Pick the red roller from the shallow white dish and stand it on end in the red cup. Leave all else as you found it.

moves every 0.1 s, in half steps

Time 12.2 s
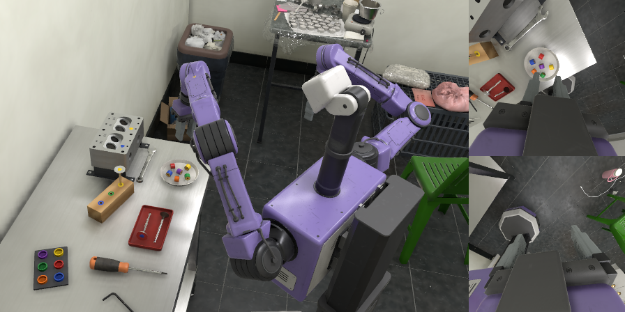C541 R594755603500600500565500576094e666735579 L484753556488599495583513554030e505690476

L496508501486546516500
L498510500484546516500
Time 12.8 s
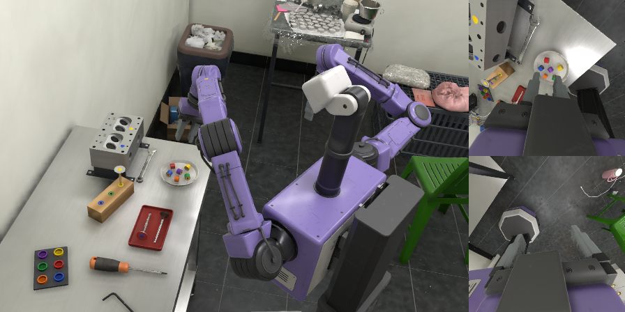C541 R594755603500600500565500576094e666735579 L483756556473596489594528520030e508692480

L496516503478542513500e500514516
L498516500476542514500e502516516
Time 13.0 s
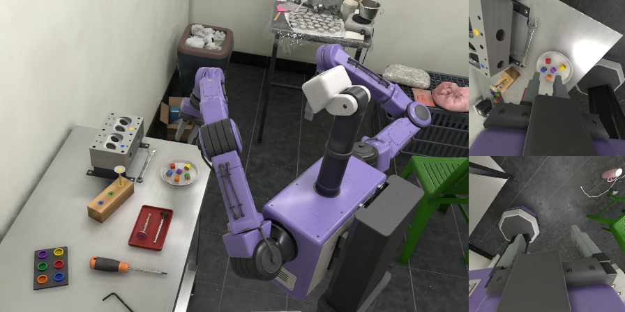C541 R594755604500600500565500576094e666736579 L483757556468594487594533506030e508693481

L498518502476542514500
L498518502473542512500
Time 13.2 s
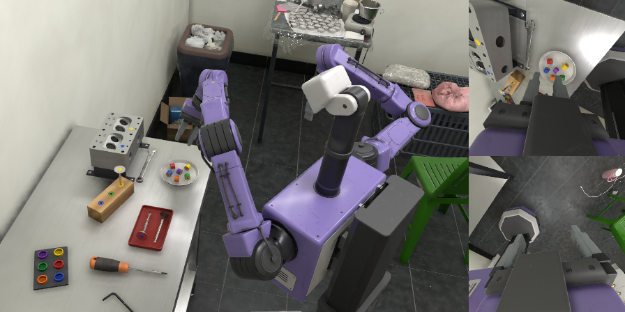C541 R594755603500600500565500576094e666736579 L483758556463592485593536493030e509694482

L498518502473540512500
L498518500471540510500
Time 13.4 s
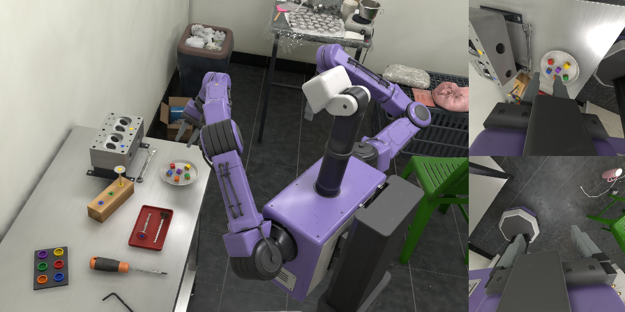C541 R594755603500600500565500576094e666736579 L482760556458589483590538479030e509695484

L496518501471540510500
L496518501469540511500
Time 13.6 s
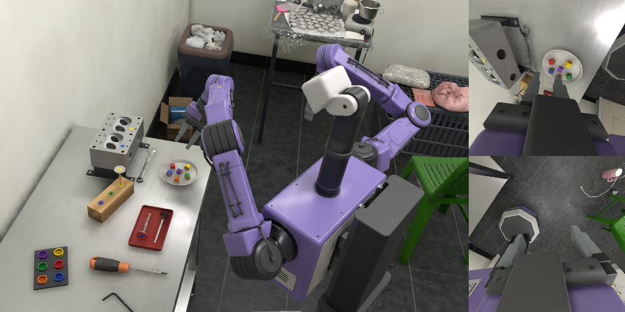C541 R594755604500600500565500576094e666736579 L482761557453586481586538466030e510697485

L498520500469538511500
L498520500467538509500e490526518
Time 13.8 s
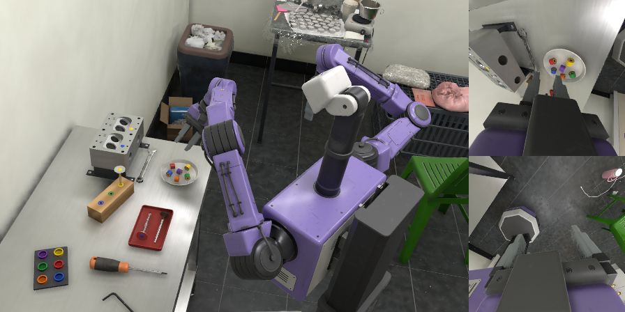C541 R594755603500600500565500576094e666736579 L482763557449583479580537453030e511698487

L496518501467536509500e484530516
L496518501465536509500e486530518
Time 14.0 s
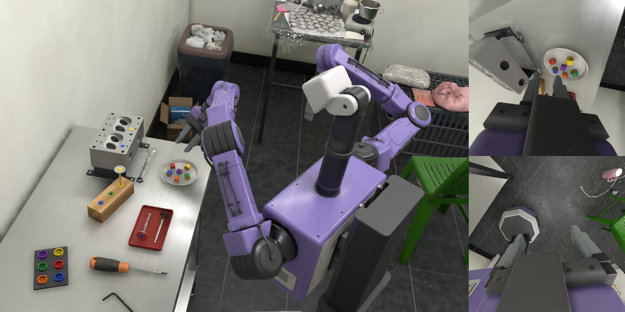C541 R594755604500600500565500576094e666736579 L482765557443579476572533438030e509700488

L494518501465534509500e495530519
L496518499465534507500e490532518
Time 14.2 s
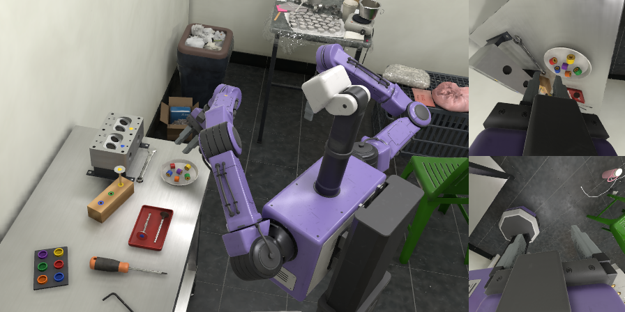C541 R594755603500600500565500576094e666735579 L481766557439575475564528429030e509703490

L496518499463534507500e488534516
L494518499463532507500
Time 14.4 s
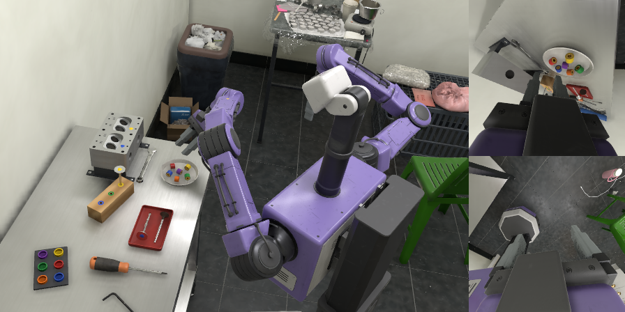C541 R594755603500600500565500576094e666736579 L481767557436572473558523422030e508706491

L494516499461532508500
L493516497460530506500e501528518
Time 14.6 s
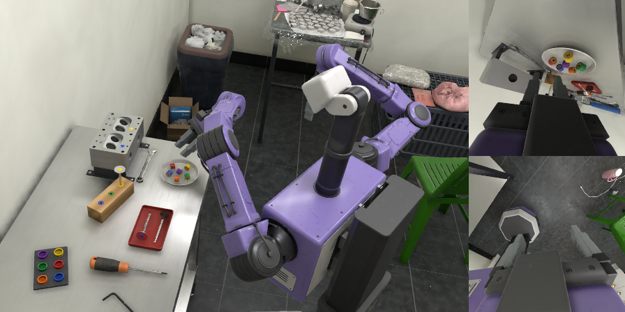C541 R594755603500600500565500576094e666736579 L480769557431567472548513414030e508708493

L493514497458528506500e490536514
L493514497458528506500e488538514
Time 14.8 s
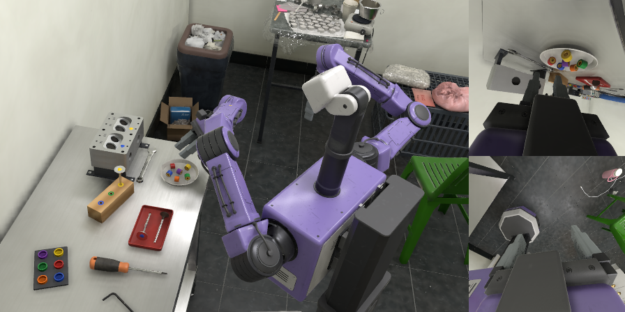C541 R594755603500600500565500576094e666736579 L480770556428562470541504409030e507710494

L492512497458526506500
L492510497466522505500
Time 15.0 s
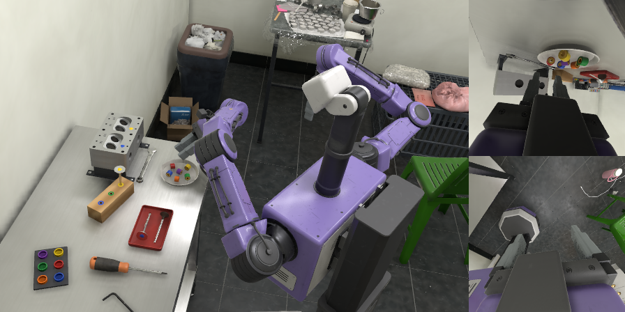C541 R594755603500600500565500576094e666736579 L479771556424557469534493406030e506714495

L493508497472516504500
hold
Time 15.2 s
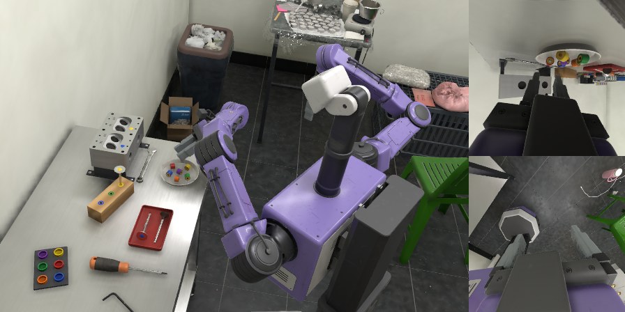C541 R594755604500600500565500576094e666736579 L479772556422554468529485405030e507715496

L498502498492504501500
hold
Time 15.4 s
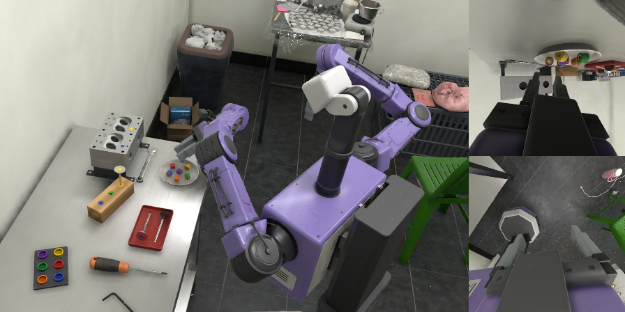C541 R594755603500600500565500576094e666736579 L478772556421552468527482405030e507716496

hold
L495508497500500500491
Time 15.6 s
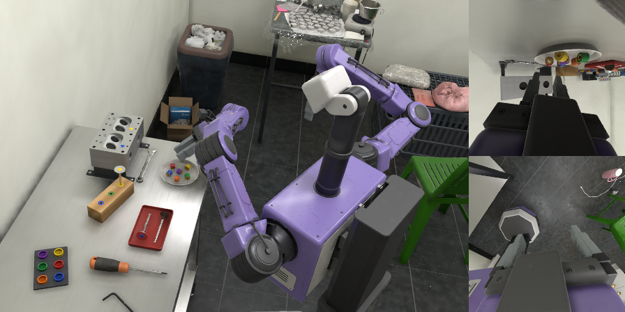C541 R594755603500600500565500576094e666736579 L478772556421552467527482405030e507716496

L491516493
L486524490
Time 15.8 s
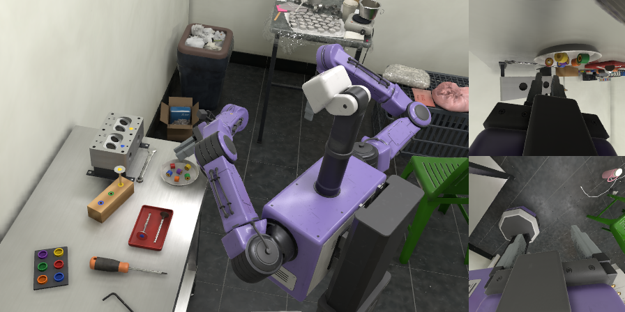C541 R594755603500600500565500576094e666736579 L478773556421552467527482405021e506716496

L484526490500502498500
L484528490
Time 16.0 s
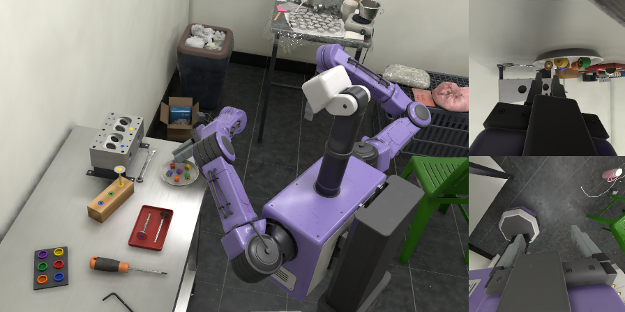C541 R594755603500600500565500576094e666736579 L477775555421552468527482405021e505716496

L486528490
L487524492
